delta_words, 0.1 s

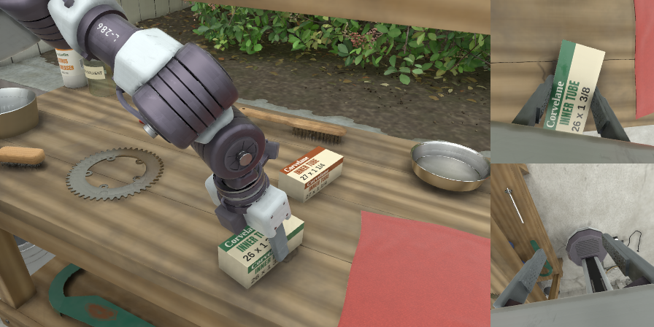R -233 336 128, 0 100 0, -46 0 -89, 104. L 32 427 442, 24 94 24, 73 -1 -69, 59. Camera 1310, 0 54 84, 100 -1 0

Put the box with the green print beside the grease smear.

R right 0 tipaway 0 L right 0 tipaway 0 open 29
